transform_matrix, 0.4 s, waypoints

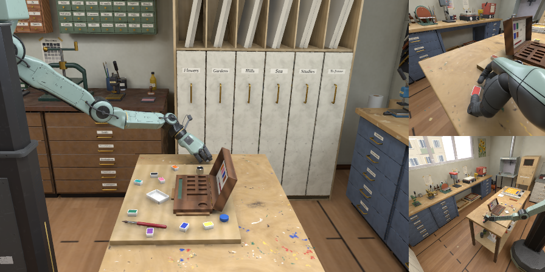R 356 -737 15, 27 -49 -83, -87 -49 0, 21, tips 22 29 128, 23 84 130, 8 52 90, -13 48 79. Base. Camera -1185 -665 713, 94 -4 -35, -3 -100 1
matrix: 0.403 -0.874 0.269 0.356 -0.722 -0.485 -0.493 -0.737 0.562 0.004 -0.827 0.015; gripper: 0.021; thumb: 0.022 0.029 0.128; index: 0.023 0.084 0.130; middle: 0.008 0.052 0.090; ring: -0.013 0.048 0.079
base: 0.000 0.000 0.000

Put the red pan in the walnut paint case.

matrix: 0.407 -0.870 0.280 0.358 -0.720 -0.494 -0.488 -0.741 0.562 -0.003 -0.827 0.009; gripper: 0.012; thumb: 0.022 0.033 0.128; index: 0.023 0.077 0.131; ring: -0.014 0.048 0.080
